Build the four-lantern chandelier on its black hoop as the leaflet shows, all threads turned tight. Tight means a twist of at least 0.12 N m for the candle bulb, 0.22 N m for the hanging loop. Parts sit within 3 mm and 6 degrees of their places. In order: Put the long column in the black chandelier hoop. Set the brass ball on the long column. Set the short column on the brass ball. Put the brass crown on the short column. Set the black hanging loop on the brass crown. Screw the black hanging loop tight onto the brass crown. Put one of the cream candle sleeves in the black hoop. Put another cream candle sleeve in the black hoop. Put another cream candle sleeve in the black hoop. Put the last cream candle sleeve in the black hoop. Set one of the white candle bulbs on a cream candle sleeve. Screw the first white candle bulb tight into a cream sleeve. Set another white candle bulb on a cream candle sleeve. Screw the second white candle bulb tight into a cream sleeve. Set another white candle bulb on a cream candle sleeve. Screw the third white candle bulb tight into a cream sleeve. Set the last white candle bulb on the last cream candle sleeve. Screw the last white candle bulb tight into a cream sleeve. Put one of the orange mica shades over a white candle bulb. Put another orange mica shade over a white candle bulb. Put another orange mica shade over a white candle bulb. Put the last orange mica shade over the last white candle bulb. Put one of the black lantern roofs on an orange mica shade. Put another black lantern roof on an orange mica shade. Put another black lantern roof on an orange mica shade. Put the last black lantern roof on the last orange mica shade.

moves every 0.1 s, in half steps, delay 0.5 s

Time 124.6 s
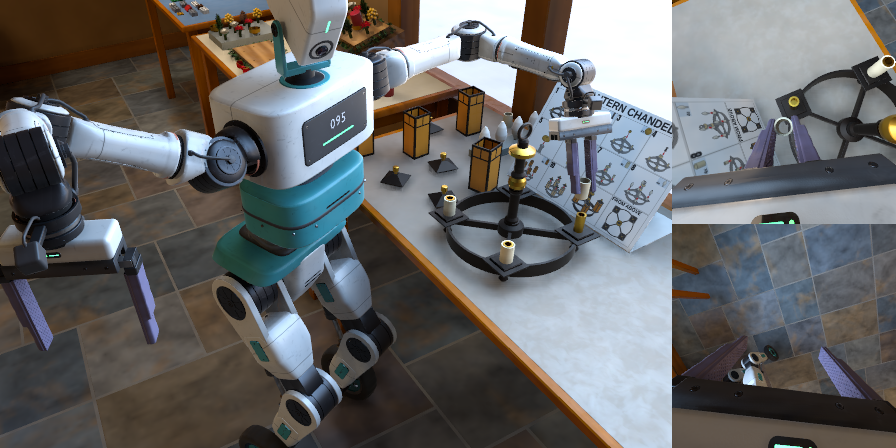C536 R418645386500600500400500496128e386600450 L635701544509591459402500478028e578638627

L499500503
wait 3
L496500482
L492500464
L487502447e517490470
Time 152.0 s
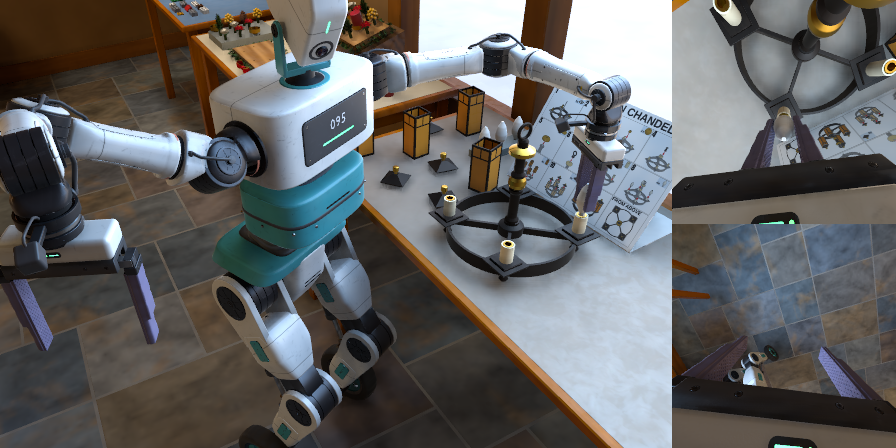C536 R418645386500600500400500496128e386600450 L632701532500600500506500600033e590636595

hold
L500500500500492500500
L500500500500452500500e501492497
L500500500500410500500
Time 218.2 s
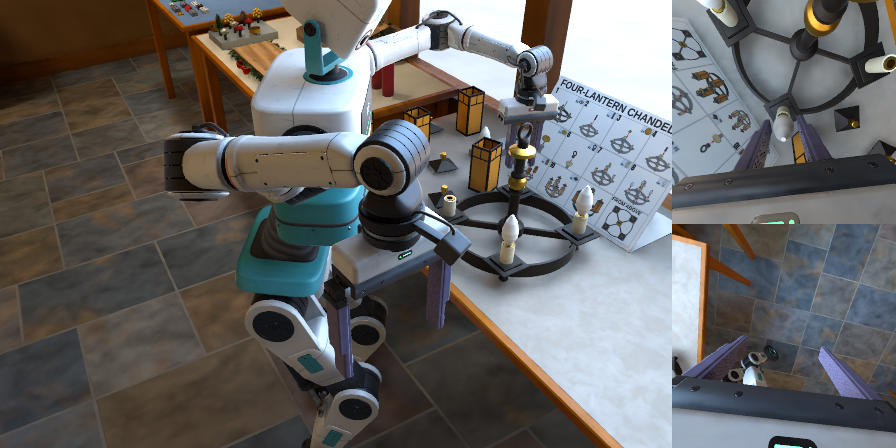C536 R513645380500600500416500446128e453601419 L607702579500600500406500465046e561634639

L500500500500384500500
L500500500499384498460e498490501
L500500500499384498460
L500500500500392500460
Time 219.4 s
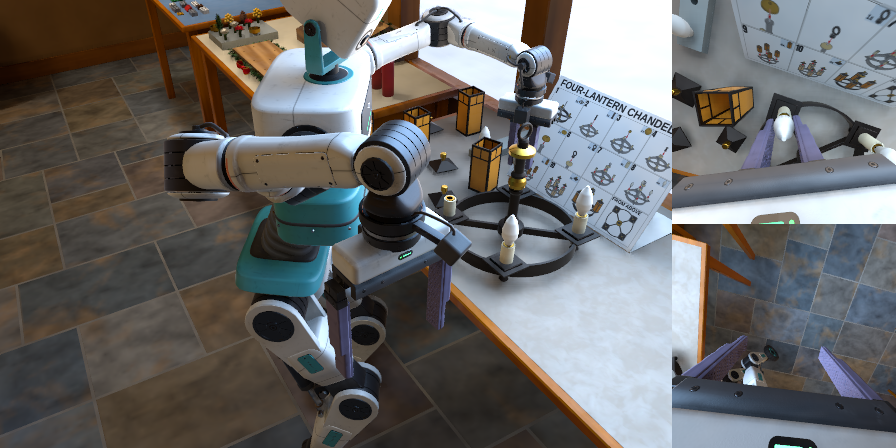C536 R513646380500600500416500446128e453601419 L607702579501600500582500443033e560632639

L498500501501548502500
L498500501501598502500
L498500501500616500500
L500500500500616500500e500500500
L500500500503616501500
L500500500502616499500
L500500500502618499500
L500500500502618499500
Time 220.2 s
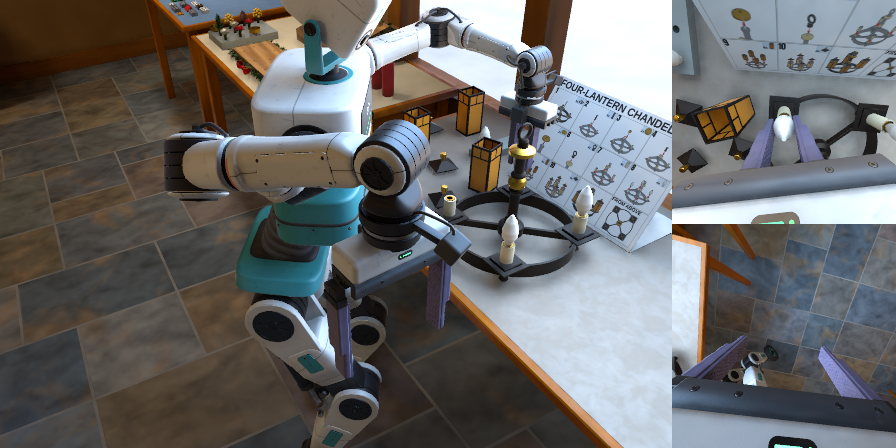C536 R513645380500600500416500446128e453601419 L607702579500600500547500412033e560633639

L500500500502616499500
L500500500502616499500e501496497
L500500500502618499500
L500500500502618499500
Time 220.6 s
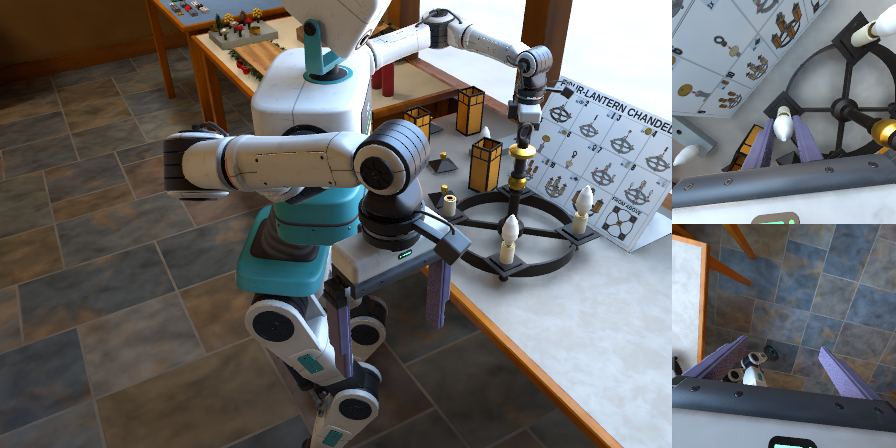C536 R513645380500600500416500446128e453601419 L607702579500600500462500407033e561634639

L500500500502616499500
L499500498500616500500
L499500498500616500500
L497500499500618500500
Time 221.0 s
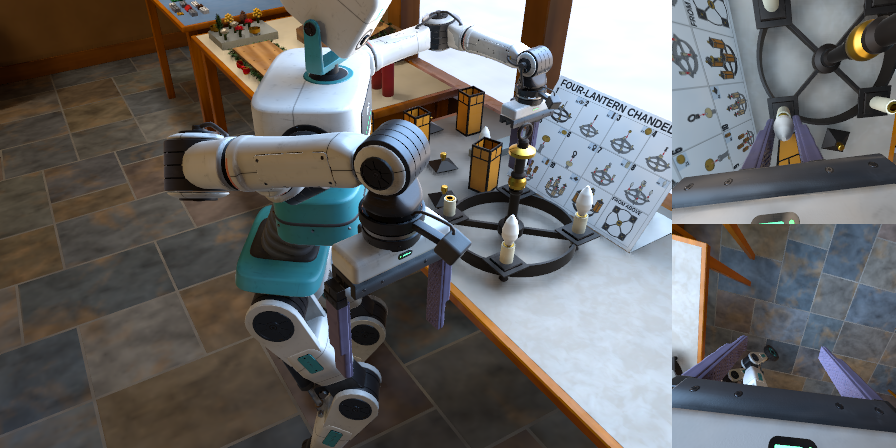C536 R513646380500600500416500446128e453601419 L607702579500600500405500470033e561634639

L497500499500618500500e500498500
L497500499500616500500
L497500499500616500500
L498500501500616500500
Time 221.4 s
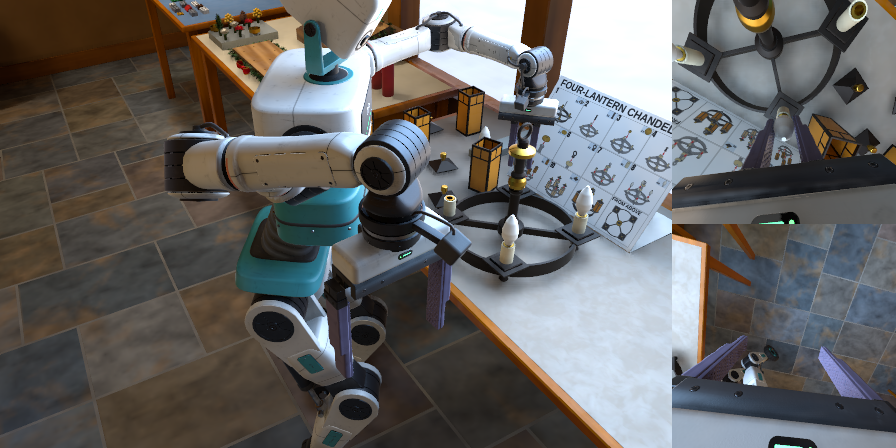C536 R513645380500600500416500446128e453601419 L607702579500600500416500555033e561636639

L498500501500618500500
L498500501500610500513
L498500501500568500500e500496500
hold
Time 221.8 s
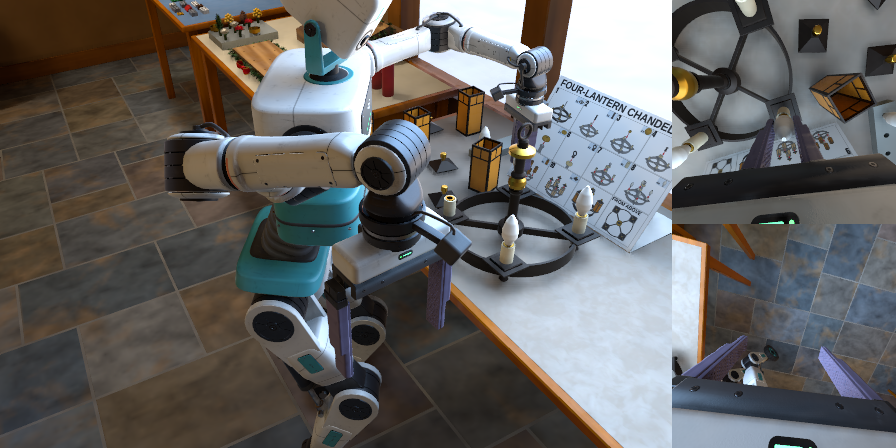C536 R513645380500600500416500446128e453601419 L607702579500600500489500599033e561636639

hold
hold
L500500500500500500500
L500500500500492500500
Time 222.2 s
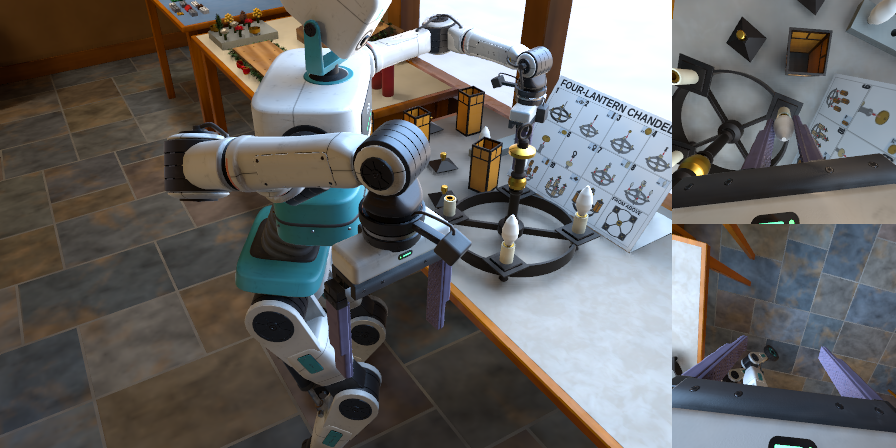C536 R513645380500600500416500446128e453601419 L607702579500600500565500576033e561637639

L500500500500450500500
L500500500500406500500
L500500500500388500500
L500500500500384500500
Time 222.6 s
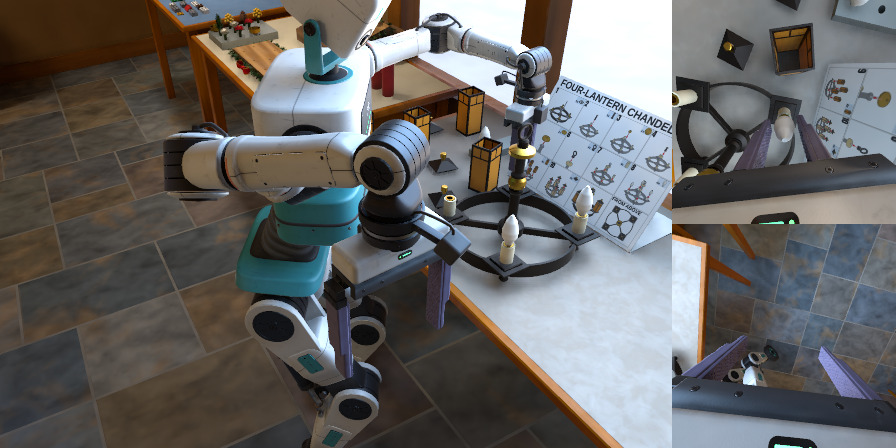C536 R513645380500600500416500446128e453601419 L607702579500600500568500573046e561636639

L500500500500384500500e501492497
L500500500500384500500
L500498500497384499500
L500500500498384501500
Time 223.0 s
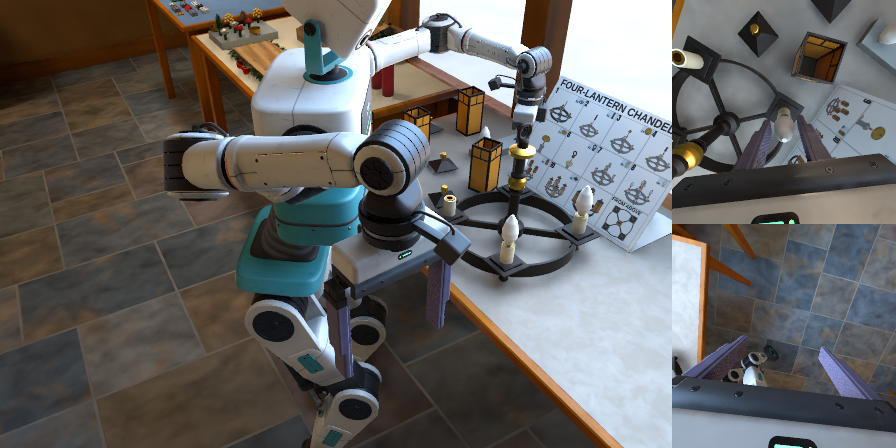C536 R513645380500600500416500446128e453601419 L607702579500600500517500599046e561636639

L500502500500382500500
L500502500500382500500e501492497
L500500500500384500500
L500498500499384498500
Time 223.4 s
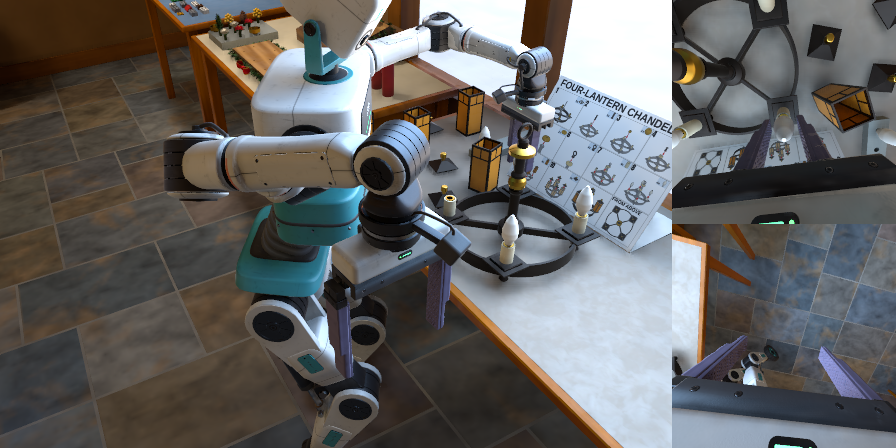C536 R513646380500600500416500446128e453601419 L607702579500600500435500576046e561635639

L500500500499384498500
L500500500500384500500
L500500500500384500500
L500500500500384500500e498490501
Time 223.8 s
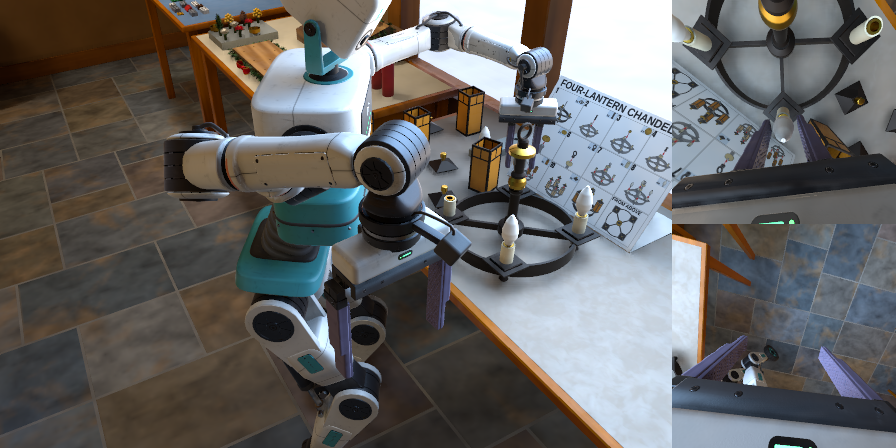C536 R513646380500600500416500446128e453601419 L607702579500600500400500497046e561634639

L500500500499382498500
L500500500499382498500
L500500500500384500500
L500500500498384501460
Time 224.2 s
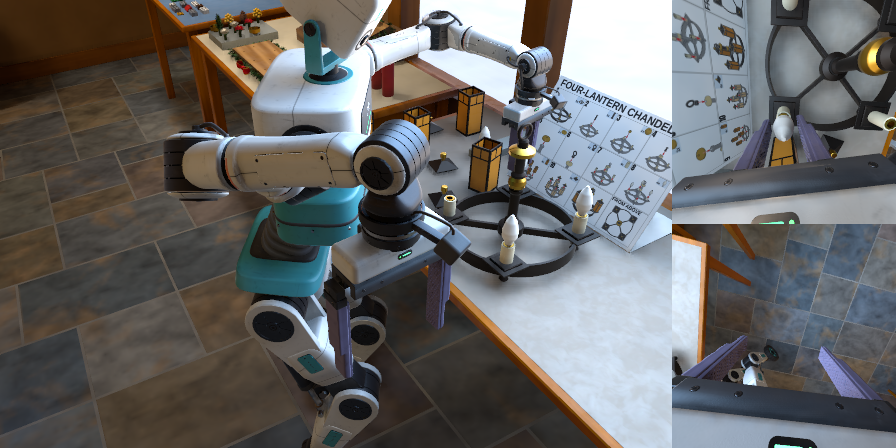C536 R513645380500600500416500446128e453601419 L607702579500600500438500421046e561634639

L500500500500384500460
L500500500500392500460e498490501
L500500500500432500500
L500498500500476500500
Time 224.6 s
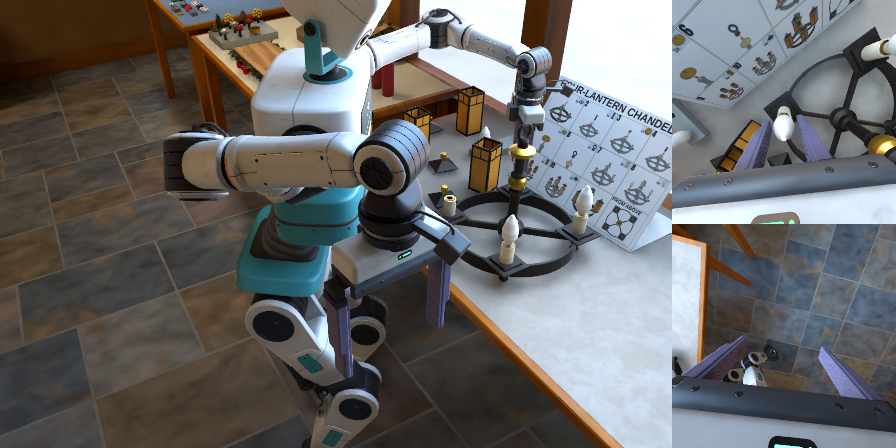C536 R513645380500600500416500446128e453601419 L607702579500600500522500402046e561633639

L498500501500496500490
L498500501500500500490
L500500500500500500490
hold
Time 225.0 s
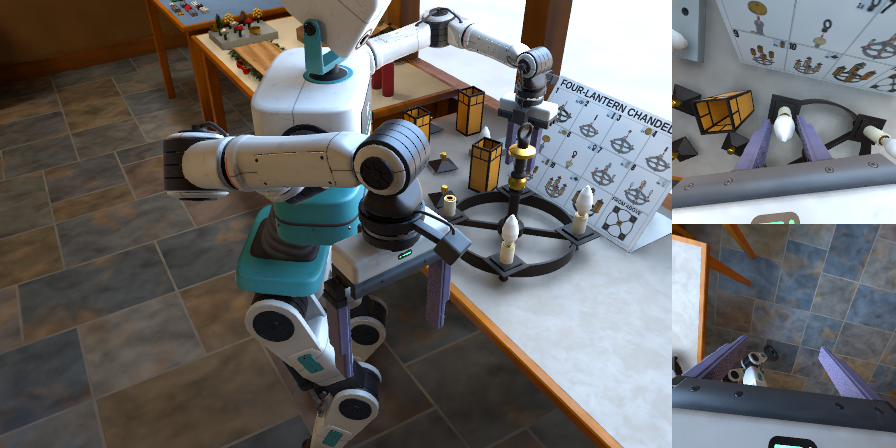C536 R513645380500600500416500446128e452600419 L607702579500600500581500442033e561632639

hold
L498500501500550500500
L498500501500600500500
L500502500500616500500
L500502500500616500500
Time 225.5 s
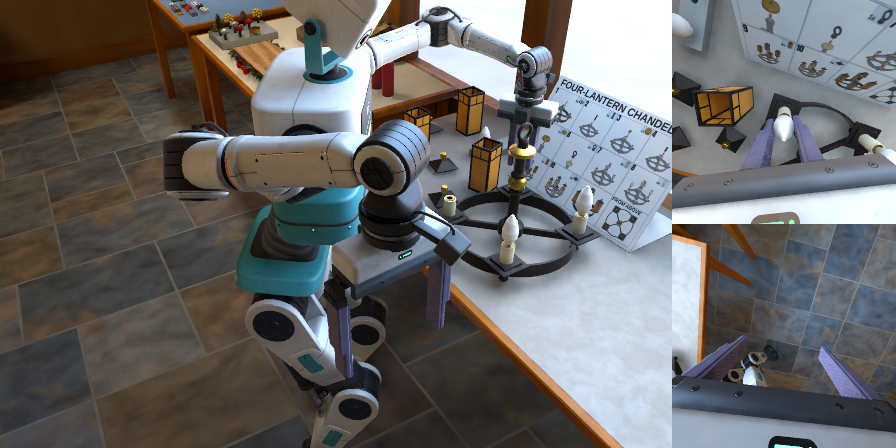C536 R513645380500600500416500446128e452600419 L607702579500600500582500443033e561632639

L500502500500616500500
L500502500500616500500e500500500
L500502500502618499500
L500502500502618499500
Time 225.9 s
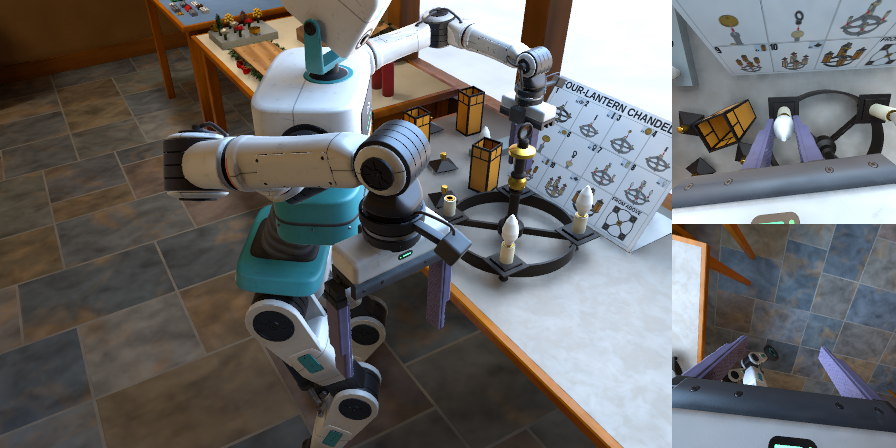C536 R513645380500600500416500446128e452600419 L607702579500600500537500407033e561633639

L500502500502616499500
L500502500502616499500
L500502500502616499500
L500502500502618499500
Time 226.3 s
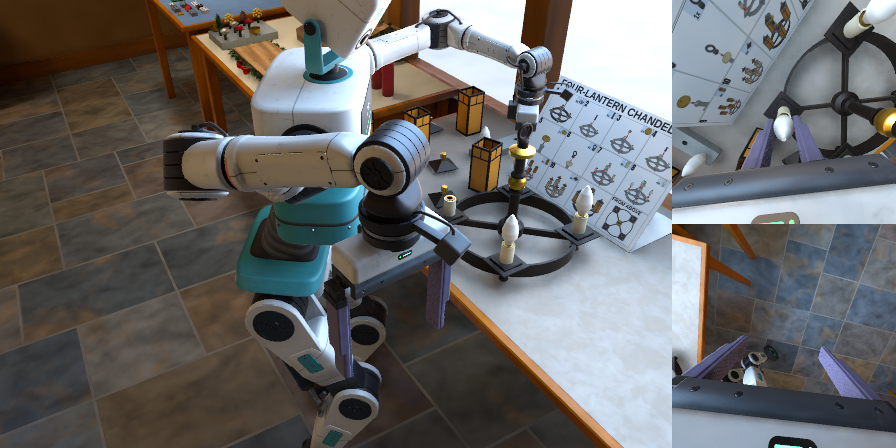C536 R513646380500600500416500446128e452600419 L607702579500600500452500412033e561634639

L500502500502618499500e500500500
L500502500502616499500
L500502500500616500500
L498502501500618500500
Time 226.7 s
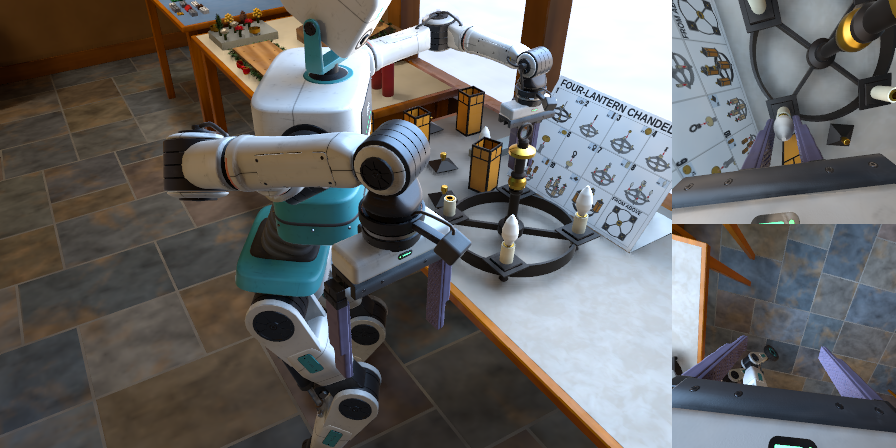C536 R513645380500600500416500446128e452600419 L607702579500600500402500481033e561635639

L498502501500618500500
L498502501500616500500e500500500
L498502501500616500500
L498502501500616500500
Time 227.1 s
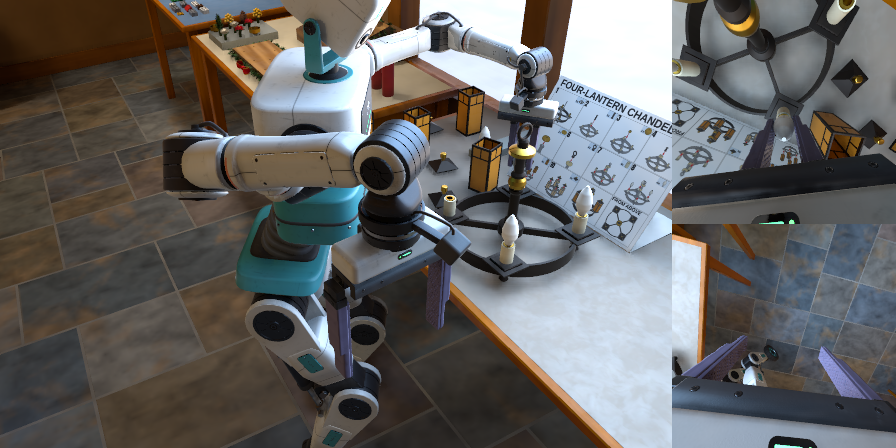C536 R513645380500600500416500446128e452600419 L607703579500600500423500564033e561636639

L498502501500616500500
L498502501500610500513
L498500501500568500500
L498500501500524500500
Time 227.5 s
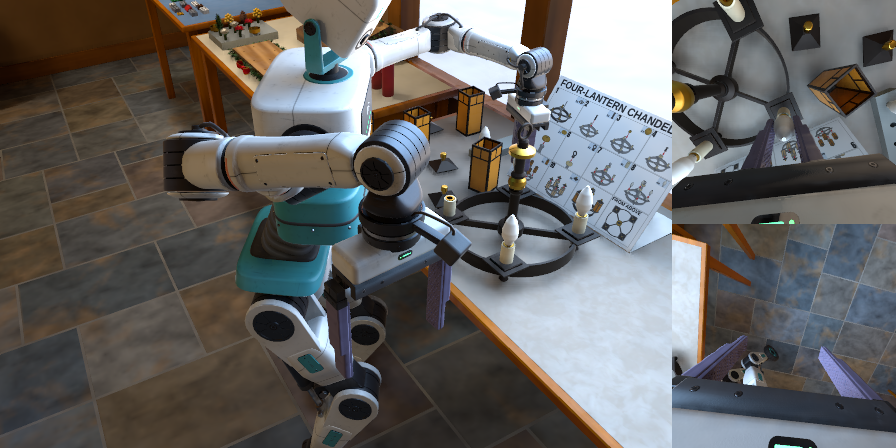C536 R513646380500600500416500446128e452601419 L607703579500600500501500600033e561636639

L500500500e500494500
L502500499500492500500e501490497
L502500499500450500500
L500500500500406500500
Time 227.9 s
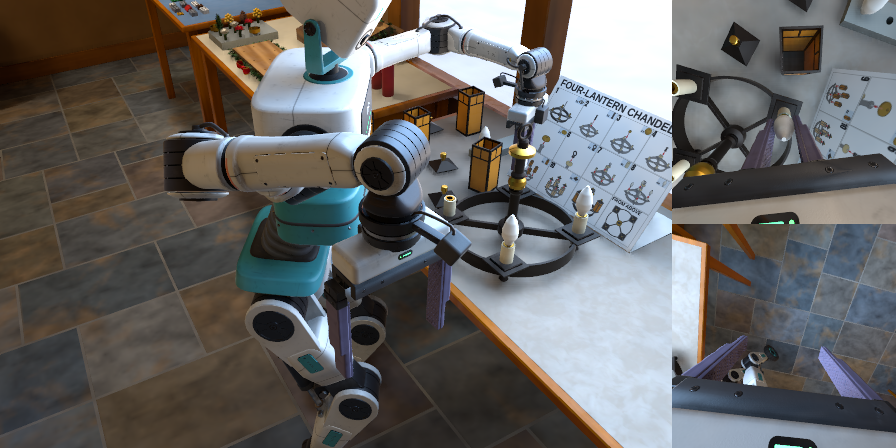C536 R513646380500600500416500446128e452601419 L607703579500600500567500574041e561637639

L500498500500386500500
L500498500500384500500
L500500500500384500500
L500500500500384500500
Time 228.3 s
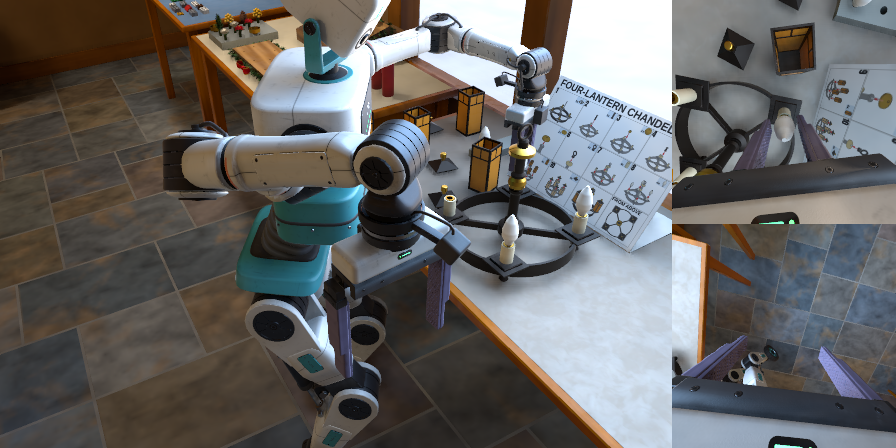C536 R513646380500600500416500446128e452601419 L607703579500600500556500583046e561636639

L500500500499384498500e497492503
L500500500499384498500
L500500500500384500500
L500502500498382501500
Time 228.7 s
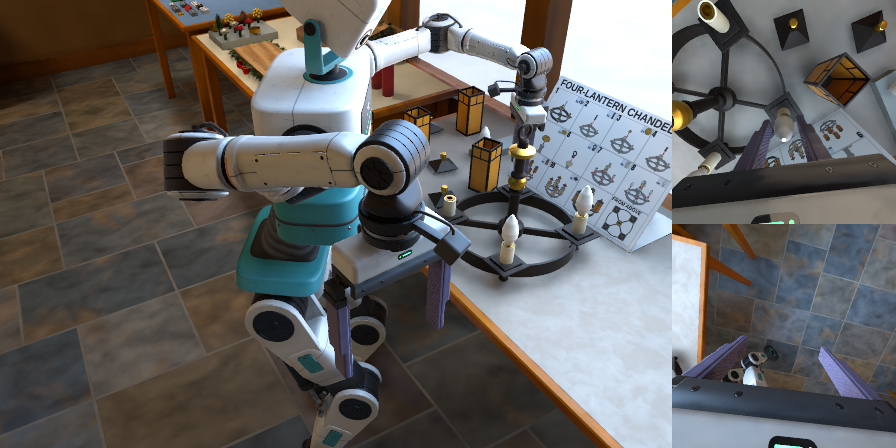C536 R513645380500600500416500446128e452601419 L607703579500600500474500596046e561636639

L500500500498382501500
L498500501500384500500e498490501
L500500500500384500500
L502500499499384498500
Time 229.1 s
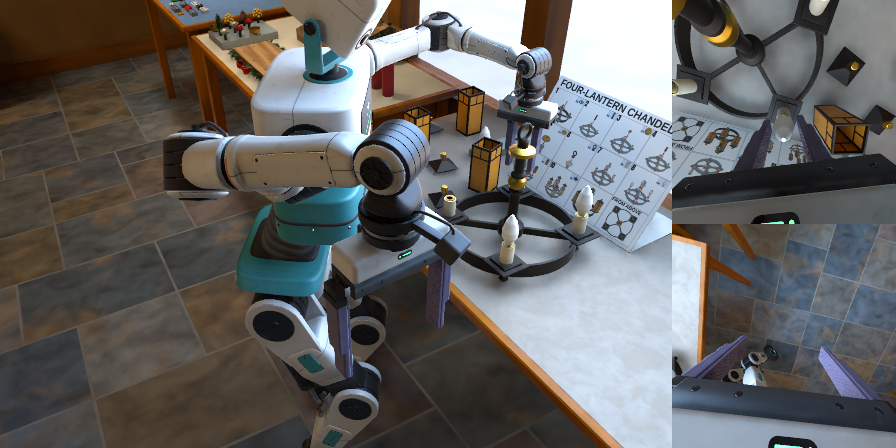C536 R512645380500600500416500446128e452600419 L607703579500600501409500541046e561635639

L500500500499384498500
L500500500500384500500
L500500500500384500500
L500500500500384500500e498490501
